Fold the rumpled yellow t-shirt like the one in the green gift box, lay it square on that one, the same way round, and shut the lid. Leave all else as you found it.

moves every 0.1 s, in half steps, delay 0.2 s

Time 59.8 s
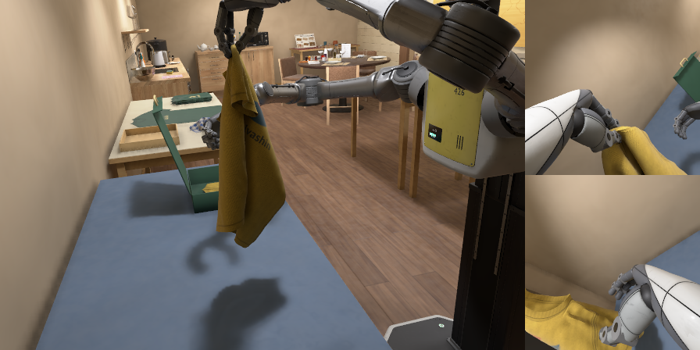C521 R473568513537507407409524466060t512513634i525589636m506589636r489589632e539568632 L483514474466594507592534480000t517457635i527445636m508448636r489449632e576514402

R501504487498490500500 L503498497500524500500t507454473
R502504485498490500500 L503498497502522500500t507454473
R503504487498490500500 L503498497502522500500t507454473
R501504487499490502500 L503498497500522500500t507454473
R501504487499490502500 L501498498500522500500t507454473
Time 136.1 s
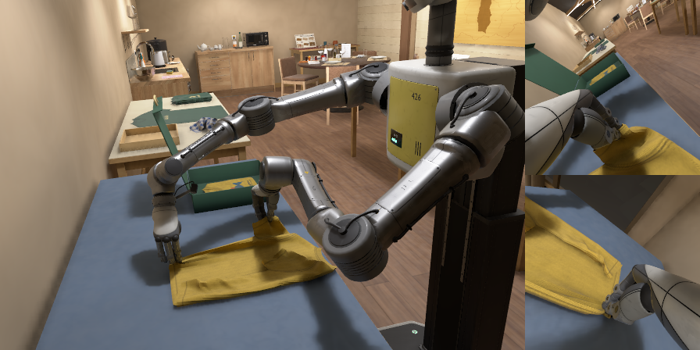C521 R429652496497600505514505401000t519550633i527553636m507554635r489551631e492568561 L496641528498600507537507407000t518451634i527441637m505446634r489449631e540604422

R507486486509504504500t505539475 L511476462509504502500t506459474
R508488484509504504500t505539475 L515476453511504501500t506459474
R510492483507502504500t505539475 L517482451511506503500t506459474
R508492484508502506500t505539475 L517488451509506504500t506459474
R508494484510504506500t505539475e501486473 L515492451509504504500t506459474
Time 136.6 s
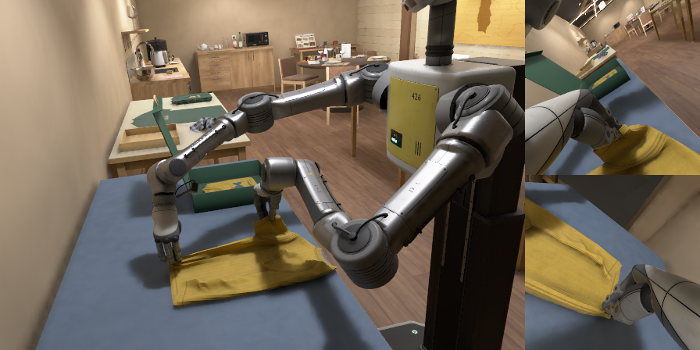C521 R430650492495599512512512401000t519550633i527553636m507554635r489551631e492565560 L498636519496599515532516407000t518451634i527442637m505446634r489449631e546604410

R510494483509504504500t505539475e503486470 L517496451511504503500t506459474
R510496481507502504500t505539475 L518500448511504501500t506459474
R508498484507502504500t505539475 L517504451511504501500t506459474
R509498485509502504500t505539475 L515508453509504502500t506459474
R509500485509502504500t505539475 L514512455509504504500t506459474
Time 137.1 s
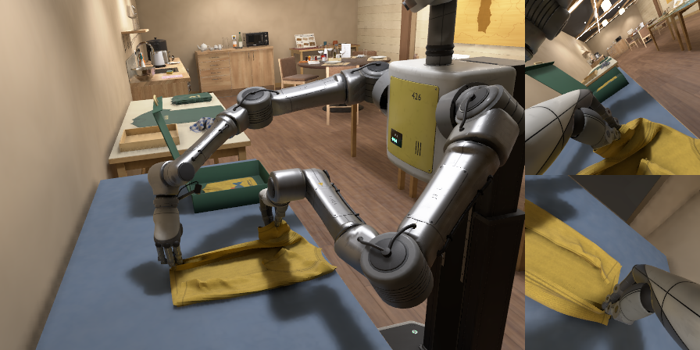C521 R431649488491598519509520402000t519550633i527553636m507554635r489551631e492561555 L502635506494597524529525408000t518451634i527441637m505446634r489449631e557602395

R507502486507504504500t505539475 L513514460509504504500t506459474
R507502488507504504500t505539475 L513518462509504502500t506459474
R508502490507502504500t505539475 L512520464509504502500t506459474
R508504492507502504500t505539475 L511522468509504502500t506459474
R506504492507502504500t505539475 L510522475509504502500t506459474
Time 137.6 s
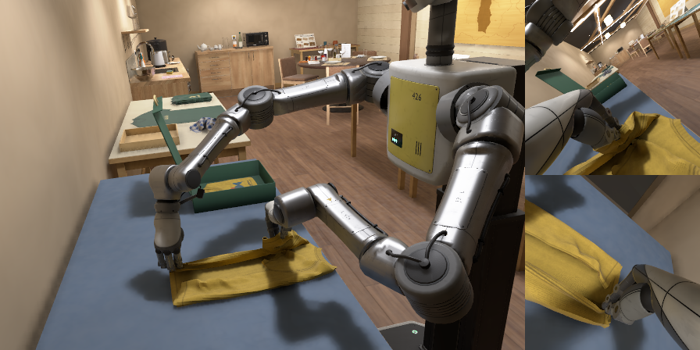C521 R432650484488595528505528404000t519550633i527553636m507554635r489551631e493559549 L505640494492594534524535409000t518451634i526442637m505446634r489449631e567600385

R506504492507502504500t505539475 L509522477509504502500t506459474
R505504495507502502500t505539475 L507522480507504502500t506459474
R505502497505502503500t505539475 L506520484507504502500t506459474
R505502497505502503500t505539475 L505520488506502500500t506459474
R504502499505502503500t505539475 L506518492504502501500t506459474
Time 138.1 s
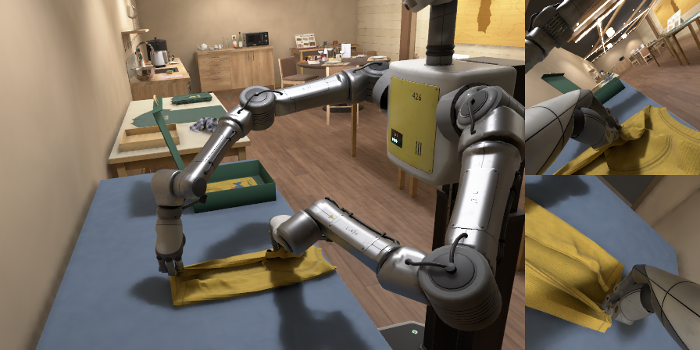C521 R433652482486593534502535406000t519550633i527553636m507554635r489551631e494560544 L507646488491590542520543412000t518451634i526442637m505446634r489449631e573600381

R504502499505502503500t505539476 L505516495504502501500t506459474
R504502499t505539476 L503514495504502501500t506459474
R504502501502500501500t505539475 L503510497504502501500t506459474
Rt505539475 L502506500t506459474
Rt505539475 Lt506459474
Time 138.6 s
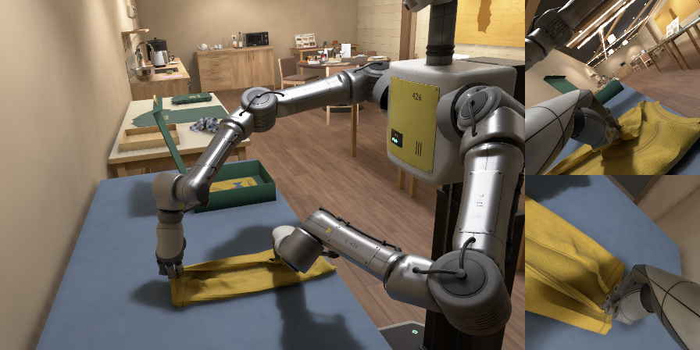C521 R433653481485591538501538408000t519550633i527553636m507554635r489551631e495560541 L508650486491588546518547414000t518451634i526442637m505446634r489449631e576602381

Rt505539475 Lt506459474
Rt505539475 Lt506459474
Rt505539475 Lt506459474
Rt505539475 Lt506459474
R503498505t505539475 L501498506t506459474
Rt505539475 Lt506459474
Rt505539475 Lt506459474
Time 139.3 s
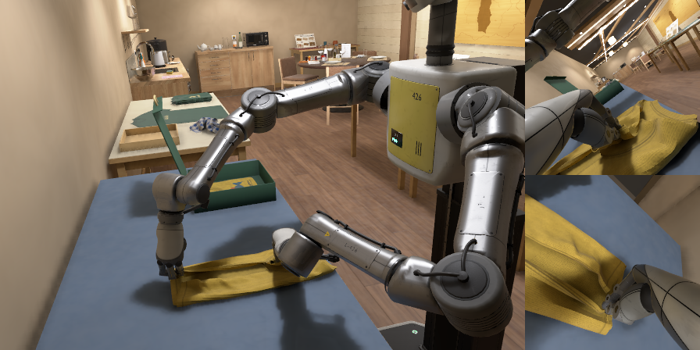C521 R433653482485591538501538408000t519550633i527553636m507554635r489551631e495560542 L508651486491588547518547414000t518451634i526442637m505446634r489449631e576603381

R503498503t505539475 Lt506459474
Rt505539475 Lt506459474
Rt505539475 Lt506459474
Rt505539475 Lt506459474
Rt505539475 Lt506459474
Rt505539475 Lt506459474
Rt505536478i491476487m498488493r500501500 Lt505462476i492528486m500511494r500499500
R503496503t501519490i495488494m499498497r500508501 Lt502479488i496515493m501501497r500492501
R503494503t498493499i498507500m499511500r500515500 Lt498505498i498495499m502489500r500485500
Rt497480501i498514499m499515500r500518500 Lt497519501i499486500m501487501r500484500
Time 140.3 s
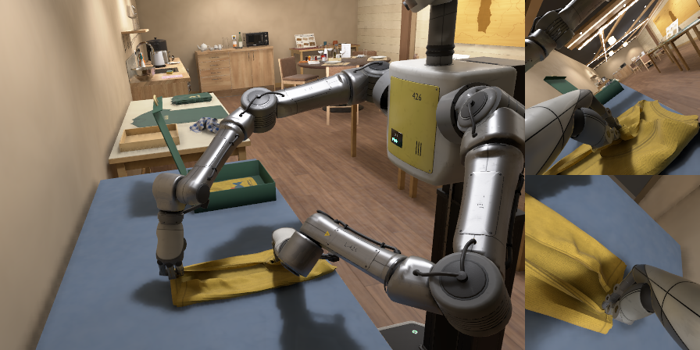C521 R433653482485591538501538408000t519550633i527554636m507555635r489553632e495560542 L508651486491588547518547414000t518451633i527442637m504446634r489447631e576603381

Rt496476502i500515500m500517501 Lt496523502i498485499m501483502
R502494501t497481502i499512500r500508500 L503496503t497519502i499489498r500492500
Rt499493500m500504500 Lt499507501i499497499m501495501
R505494503t500500501 Lt500501500i500501500
R504496501t500502500m500499500 L502498500498500500500t500498500m500501500
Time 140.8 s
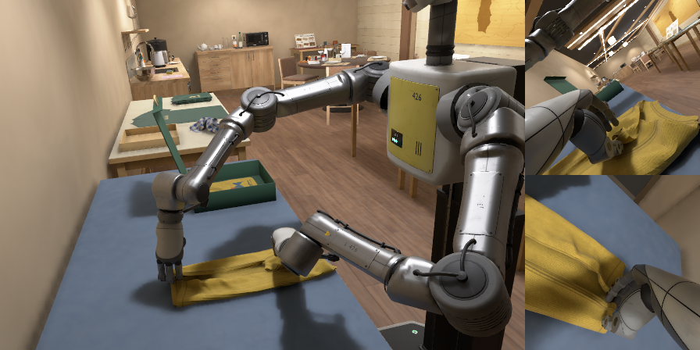C521 R433652482485591538501538408028t515528634i525571635m506573635r489572632e495560542 L508650486491588547518547414029t515472634i525427635m507427635r489428631e576603381

R505500495 L503500495496500501500
R507500488 L505500486496500501500
R510494481e511502470 L507500478494500500500
R509486477e511502470 L510498473489500499500
R509482479498504500500e507502480 L511498468487500497500
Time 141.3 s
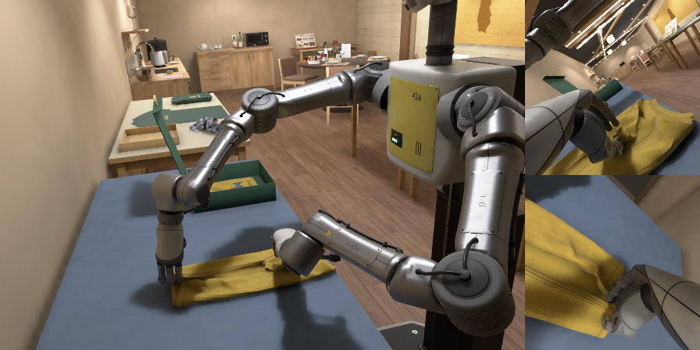C521 R433652479485591538501538408026t515530634i524572635m506572635r489572632e495559539 L508651483491590544518545412026t515471634i525428636m506428635r489428631e577601380

R507478488494506500500e500494494 L510496467487498497500
R505478497489508499500e495492512 L509496469487498497500
R503482505489510499500e495488522 L508496473487496497500
R504482507487512499500e491486523 L507494478487492497500
R504480507487512499500e492486525 L504494476488488495500
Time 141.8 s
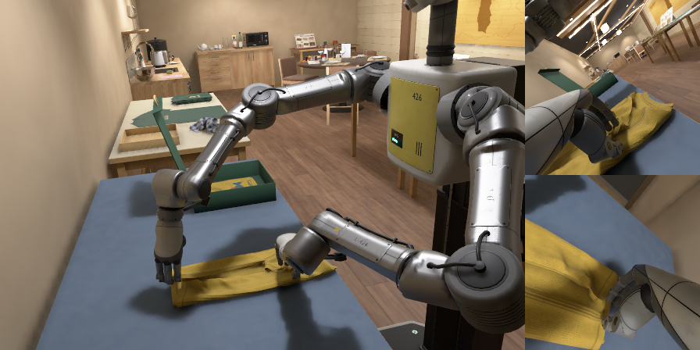C521 R435648475488594533495533406026t515530634i524572635m506572635r489572632e495556540 L511650474493594533520533408026t515471634i525428636m506428635r489428631e579594375

R506480509487512497500e490494527 L503490479489488497500
R507482511487510497500e493492529 L501488479489488497500e501480489
R505484513489510499500e493488529 L500486482491488496500
R505482513489512499500 L498482482491488496500
R506482515487512497500 L496480483489488497500
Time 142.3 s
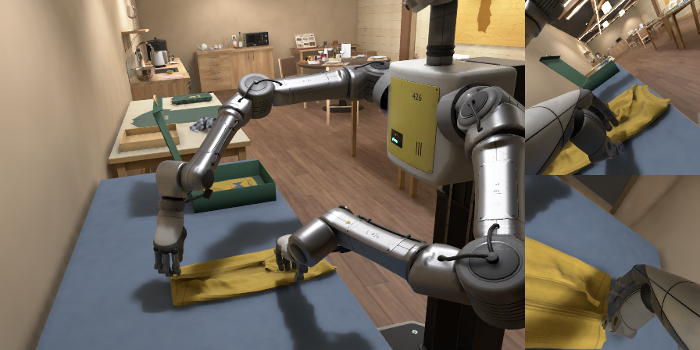C521 R435643477492597524486522404026t515530634i524572635m506572635r489572632e492550549 L511648467493597522532523408026t515471634i525428636m506428635r489428631e582589372

R505482519487510497500 L494478483489488497500
R506484523489510499500 L492476484491488496500
R506484525489512499500 L490474486491488496500
R507484527487512497500 L488472486488488495500
R506484532487510497500 L486472487488488495500
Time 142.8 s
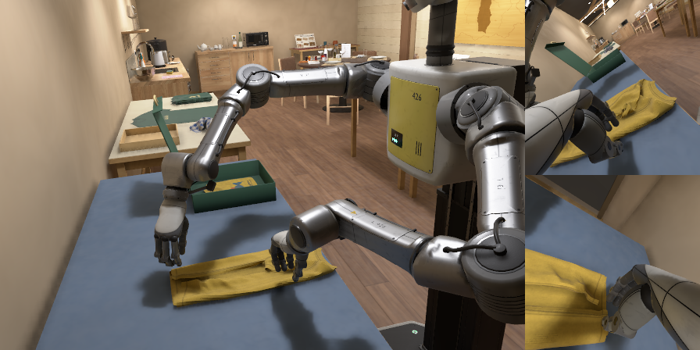C521 R437639481496599514475512404026t515530634i524572635m506572635r489572632e491544559 L509643461495599513543513411026t515471634i525428636m506428635r489428631e582586370

R505484536487510497500 L485470489489490497500
R505486536489510499500e500484533 L486470493491490496500
R505488536491510498500e503482528 L484470496491490496500
R505488530491508498500 L487474497491492498500
R504490524494506500500 L491480498494494500500
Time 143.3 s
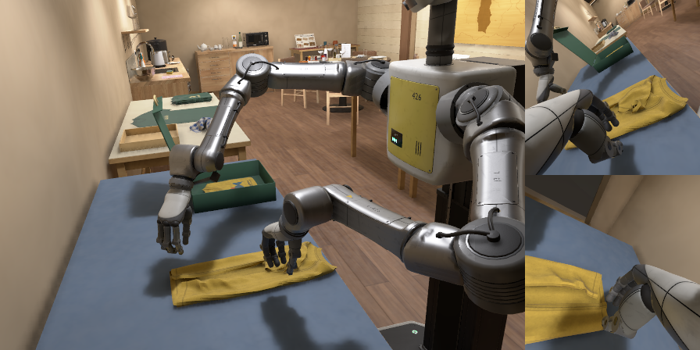C521 R437636489499600503466503406026t515530634i524572635m506572635r489572632e491537570 L504635457499600503552503415026t515471634i525428636m506428635r489428631e577581370

R504494517 L496486501498496499500
hold
R503498503500500500500 L500498502
hold
hold
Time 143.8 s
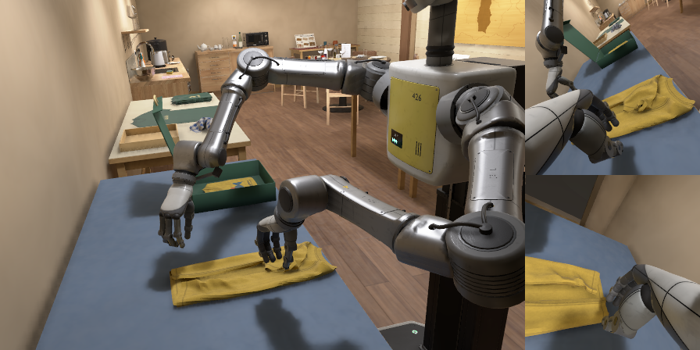C521 R437635492499600500464500407026t515530634i524572635m506572635r489572632e492535573 L503632457500600500555500417026t515471634i525428636m506428635r489428631e575580371

R504500501 B497500500
B486500500
B471500500
B460500499
B458500499
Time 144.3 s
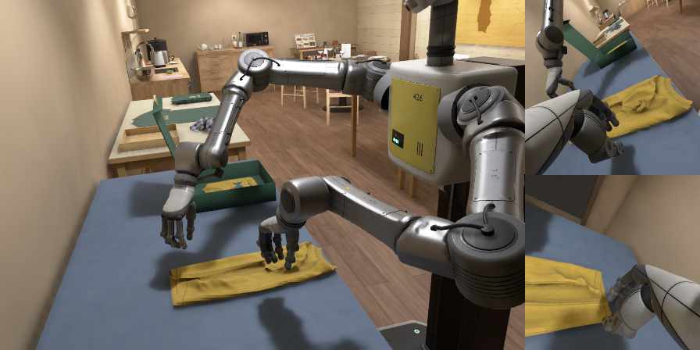C521 R445636494500600500464500407026t515530634i524572635m506572635r489572632e498535575 L510633459500600500555500417026t515471634i525428636m506428635r489428631e581580372

B467500499
B482500500
hold
L487506497
hold
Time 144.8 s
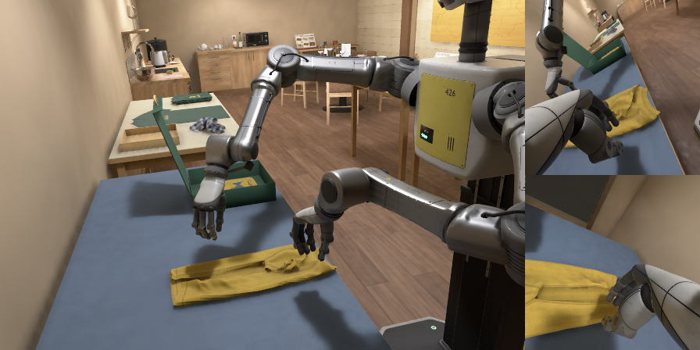C521 R458635498499600500464500407026t515530634i524572635m506572635r489572632e511537578 L523632462499600500555500416026t515471634i525428636m506428635r489428631e594580376

hold
hold
hold
hold
hold
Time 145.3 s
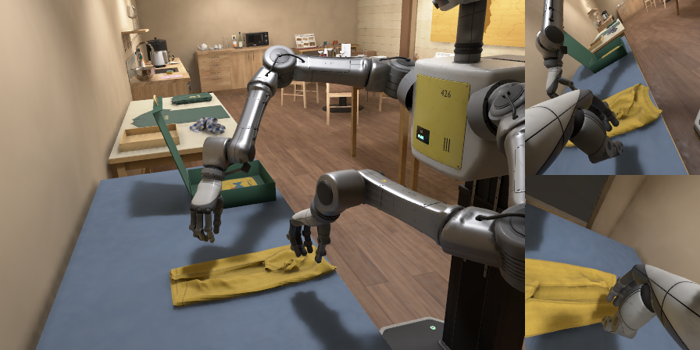C521 R457635497499600500464500407026t515530634i524572635m506572635r489572632e511535578 L522632462499600500555500416026t515471634i525428636m506428635r489428631e594580375

hold
R502496501500502500500t500499500i500501500m500501500r500501500 L492496500500496500500t500501500i500499500m500499500r500499500
R498496500500506500500t499495500i500505500m500504500r500505500 L479496499500492500500t499504500i500496500m500496500r500495500
R491498498500508500500 L462496497500488500500t499505500i500495500m500495500
R486498495498510500500 L448496497500482500500
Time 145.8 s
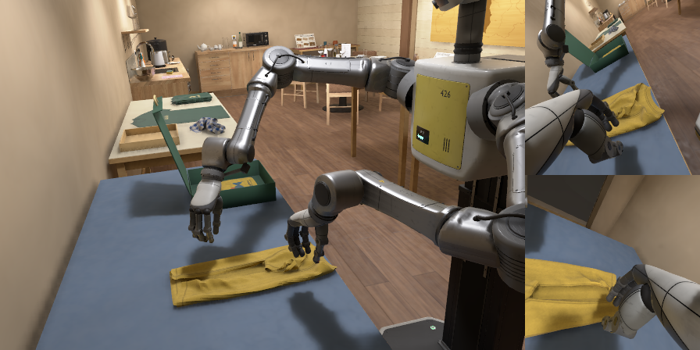C521 R456635497500600500461500408031t515527634i524574635m506574635r489575632e511535577 L518632461500600500558500419030t515473634i525426636m506426635r489425631e593580376

R484498494498514499500 L435496498502478500500
R482498494500516498500m500501500 L429494497502476500500
R482498494500518498500 L425494496500474500500
R482496494500518500500 L425496496500474500500
R482496492500518500500 L423494497500472502500
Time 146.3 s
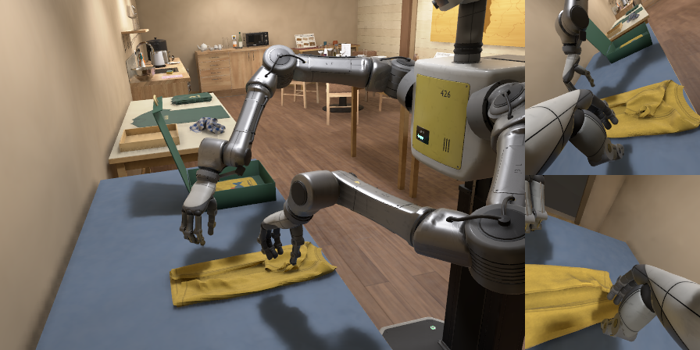C521 R450635495502600499448500414036t514525634i524577635m506577635r489577632e511534571 L499632460502600502574500433036t514475634i525423636m506423635r489423631e584583382

R480498493498516500500 L425496496500472502500
R480498493498516500500 L425496498500474500500
R480498495500518500500 L424496500500474500500
R480498493500518498500 L423498499500474502500
R481500490498516499500 L425500498500474502500
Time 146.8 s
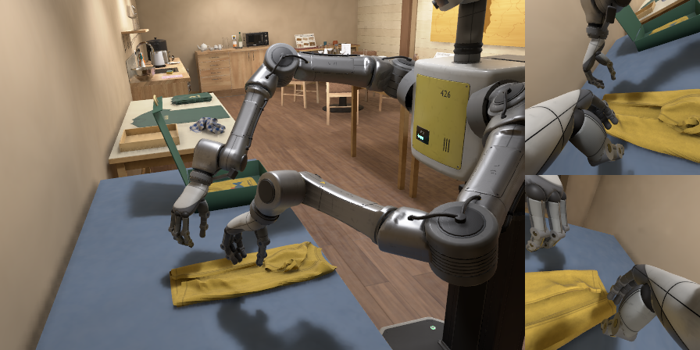C521 R444635493502600498436500423036t514525634i524577635m506577635r489577632e512532561 L480631459502600503587499451036t514475634i525423636m506423635r489423631e572585392

R480504493498516500500 L426506500500476502500
R480508493498516500500 L424510502500478502500
R481512490498516500500 L428518501500480502500
R482518492500516500500e500540469 L429524503500480502500e456500563
R479518491500514500500e500548469 L431530503500480502500
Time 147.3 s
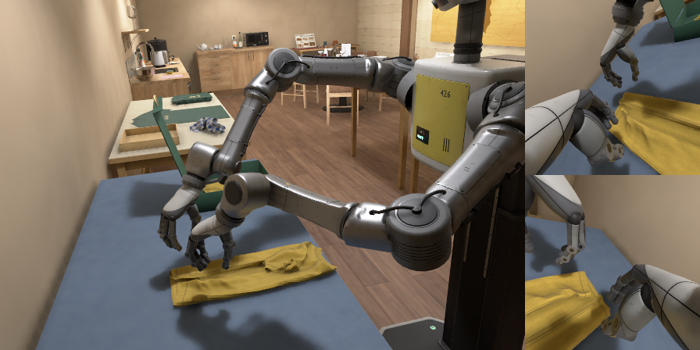C521 R437638490503600496424500435036t514525634i524577635m506577635r489577632e513536554 L457635459502600505596499473036t514476634i525423636m506423635r489423631e561587406

R479520491498514500500e500554475 L433530502500482502500
R484522492498514500500 L441530504500484502500
R486518493498512500500 L450526504500484502500
R491512496500508500500 L464518503500488502500
R497506497500506500500 L478512501500492502500
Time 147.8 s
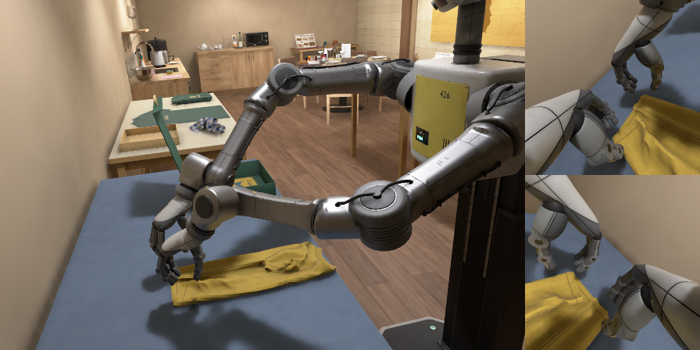C521 R431643488504600494417500444036t514525634i524577635m506577635r489577632e513546547 L442642459502600507599499487036t514476634i525423636m506423635r489423631e551587424

R502502500 L490504500
hold
hold
L504498501
hold
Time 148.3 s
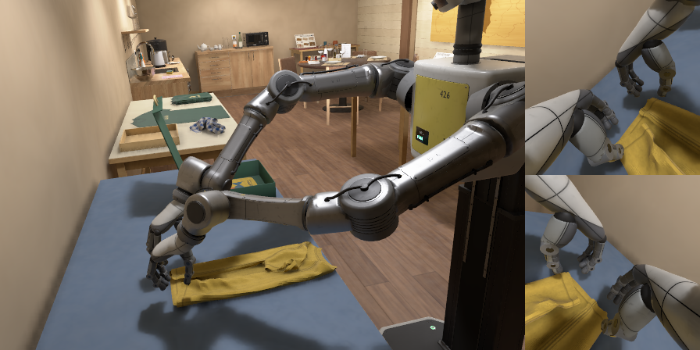C521 R430644487504600494416500446036t514525634i524577635m506577635r489577632e514549547 L438644459501600507600500491036t514476634i525423636m506423635r489423631e549587429

hold
R508498500
R510498500 L506496499
hold
hold
R506496500
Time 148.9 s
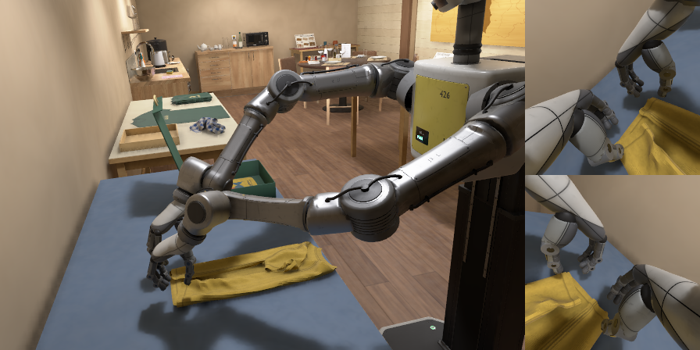C521 R430644487504600494416500446036t514525634i524577635m506577635r489577632e514548546 L438644459501600507600500491036t514476634i525423636m506423635r489423631e549587428

hold
Re496516509
Re494526524 Le495496514
R507498502e491536537
Re490546542
Re494548541
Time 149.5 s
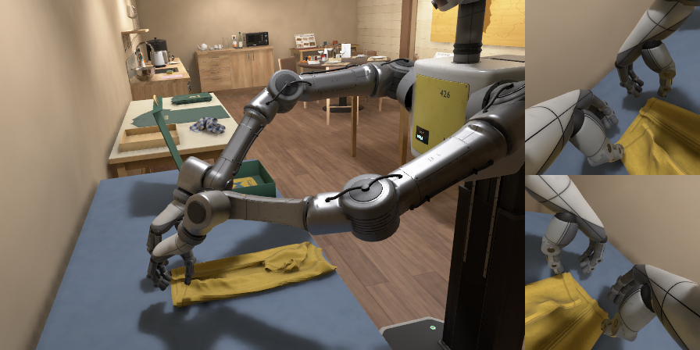C521 R431644487504600495416500446036t514525634i524577635m506577635r489577632e513551550 L439644459501600507600500491036t514476634i525423636m506423635r489423631e549587428

Re497554538
Re500562531
R506498500e503562522 L504498501
Re508562515
Re510564508
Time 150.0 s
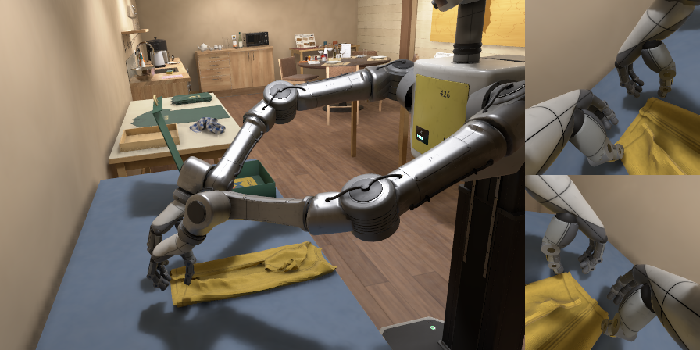C521 R431644487504600495416500446036t514525634i524577635m506577635r489577632e511563561 L438644459501600507600500491036t514476634i525423636m506423635r489423631e549586428

R504496501e513564501
Re515562494
Re517558485
Re521558478
Re520552474
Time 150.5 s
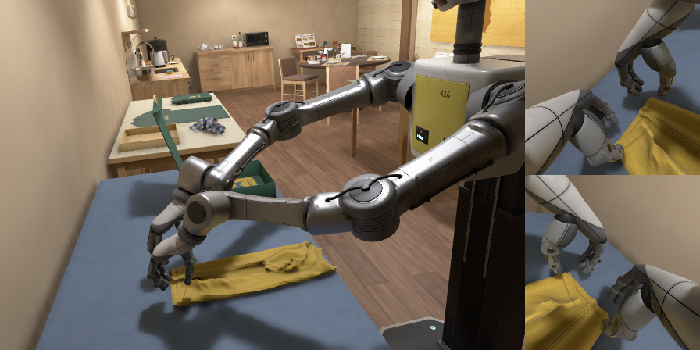C521 R431644487504600494416500446036t514525634i524577635m506577635r489577632e514579564 L438644459501600507600500491036t514476634i525423636m506423635r489423631e549587428

R504500501
hold
hold
hold
R504500499 L504502501
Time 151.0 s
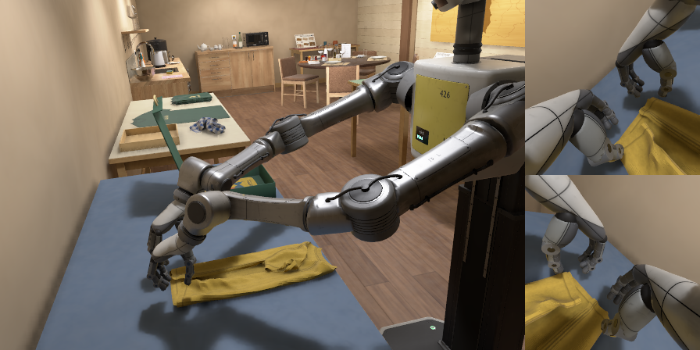C521 R431644487504600494416500446036t514525634i524577635m506577635r489577632e517585563 L438644459501600507600500491036t514476634i525423636m506423635r489423631e549587428

R504506499 L504506501
R504512499502500500500 L502512501
R502516501 L502518500498500499500
R502520501502500500500 L504522499
R502524501502500500500 L502524501498500499500
R502522500502500500500 L502522501
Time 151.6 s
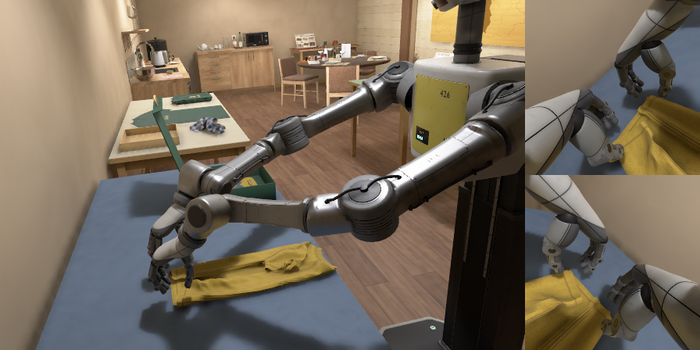C521 R430648487504600495416501446036t514525634i524577635m506577635r489577632e517587560 L438648459502600506600499491036t514476634i525423636m506423635r489423631e549588431

R502518501502500500500 L504518501500500498500
R504512499502500500500 L504514501
R504506501 L504508501498500499500
L504502501
R506498500
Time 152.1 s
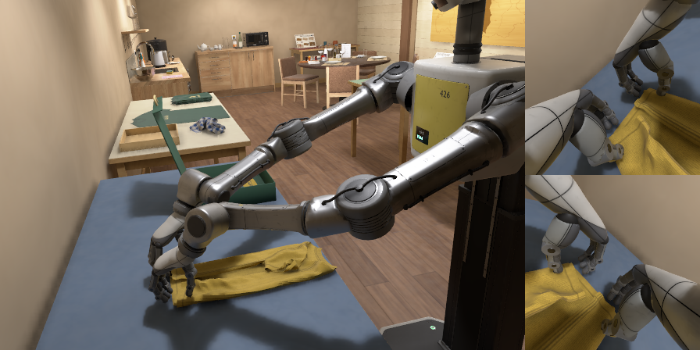C521 R430654486505600497416503446036t514525634i524577635m506577635r489577632e519587555 L438654459503600505600497491036t514476634i525423636m506423635r489423631e548589435

hold
hold
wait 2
R505498503 L504498501
R505500503 L504502501
R507502502 L506504500
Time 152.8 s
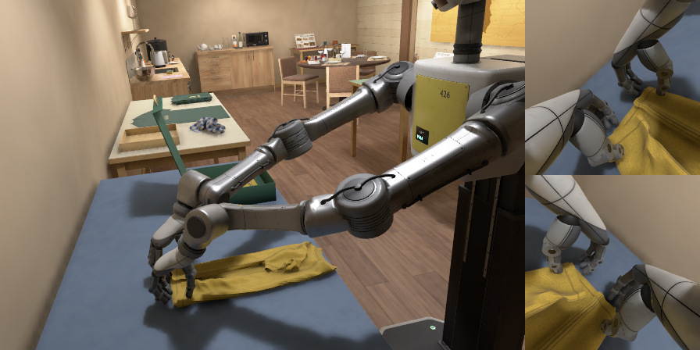C521 R430654487505600497416503446036t514525634i524577635m506577635r489577632e519587555 L438654459504600505600497491036t514476634i525423636m506423635r489423631e548589436

R506502500 L506504500
R504502501 L504502501
R506502500 L504502501
R507502502 L506502500
R505502503 L506502500
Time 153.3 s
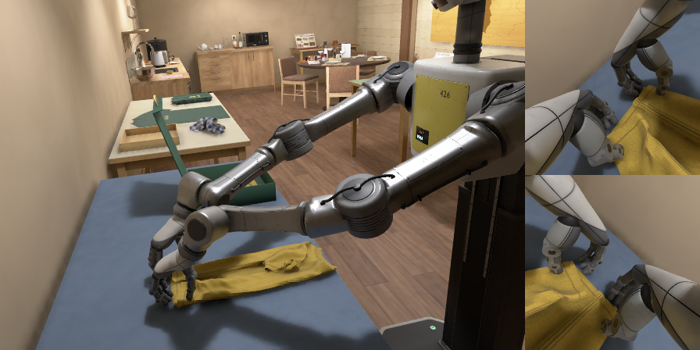C521 R430655486505600497416503446036t514525634i524577635m506577635r489577632e519588554 L438656459504600505600497491036t514476634i525423636m506423635r489423631e547590437

R505500503 L506502500t500499500
L504502501
R505500503 L504502501
hold
R507500502 L506504500
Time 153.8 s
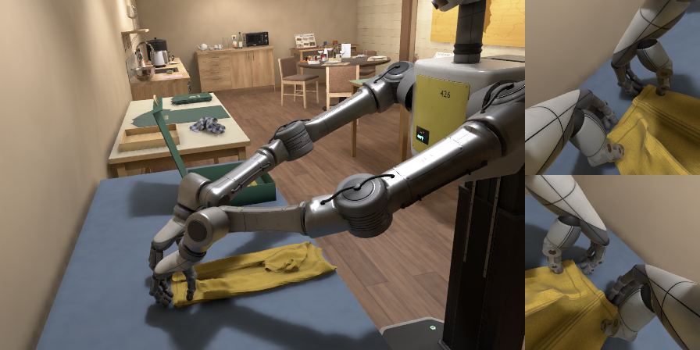C521 R430656486505600497416503446036t514525634i524577635m506577635r489577632e519588553 L438656459504600504599497491036t514475634i525423636m506423635r489423631e547590437

R507502502
hold
hold
hold
Rt500499501
hold
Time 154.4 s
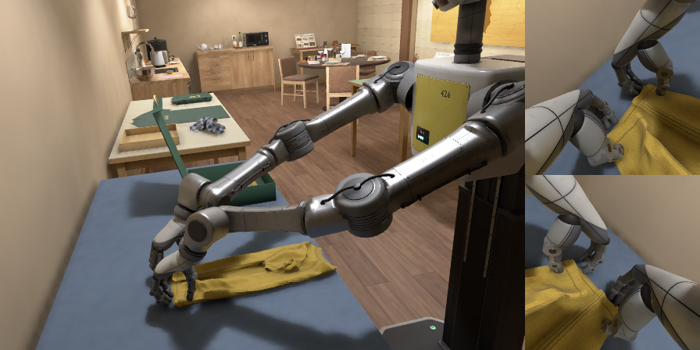C521 R430656486505600497416503446035t514525634i524577635m506577635r489577632e520588553 L438656459504600504599497491036t514475634i525423636m506423635r489423631e547590437

hold
hold
Rt500498500 Lt500501500
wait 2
Rt501504500i500496500m500497500r500496500 Lt500497500i500504500m500503500r500504500
R507502502i500495500m500495500r500494500 L506504500t501496500i500506500m500505500r500505500
R507502504t501505500i500495500 L508504500r500505500
R507502504t501505500i500495500m500495500r500494500 L508504500t501496500i500506500m500505500r500505500
R507502502t501505500i500495500m500495500r500494500 L508504500t501496500i500506500m500505500r500505500
R507502502t501505500i500495500m500495500r500494500 L508504500i500506500m500505500r500505500
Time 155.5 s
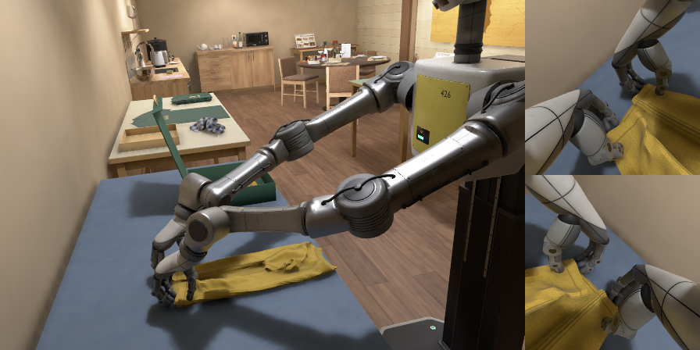C521 R431656487505600497416503446025t515529634i524570636m506571635r489570632e519589554 L439656459504600504599497491026t515472634i525430636m506429635r489430631e548590437

R509502504t501505500i500494500m500495500r500494500 L509504502t501496500i500506500m500505500r500505500
Rt501506500i500494500m500495500r500494500 L509504502t501496500i500506500m500505500r500505500
R507502502t501505500i500494500m500495500r500494500 L509504502i500506499m500505500r500505500
R507502502t501506500i500494500m500495500r500494500 L508506500t501496500i500507499m500505500r500506500
R507502502t501506500i500494500m500495500r500494500 Li500506500m500505500r500506500
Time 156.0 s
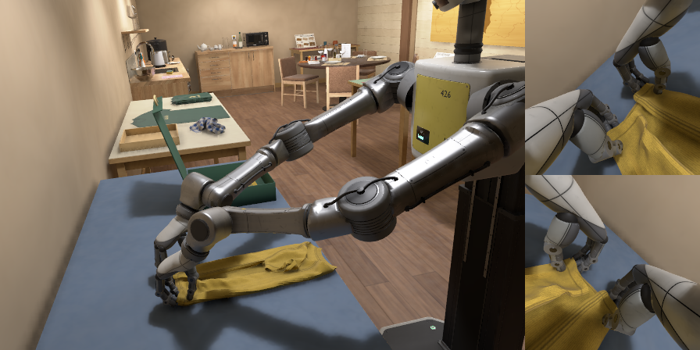C521 R432656488505600497416503446012t516534635i525562636m506563635r489561632e519589556 L440656459504600504599497491014t516468634i525439636m506437635r489437632e549591434

R507504502t501507500i500493500m500495500r500494500 L508504500t501496500i499505500m500505500r500506500
R507504502t501507500i500492499m500494500r500494499 Lt501496501i499506500m500505500r500506500
Rt501504499i500492498m500494499r500495499 Lt501495501i499507499m500505500r500506500
Rt501502499m500493499 Lt501494500m500506500r500505500
R504506501t501505499i499496499m500495499 Lt501492499m500506499
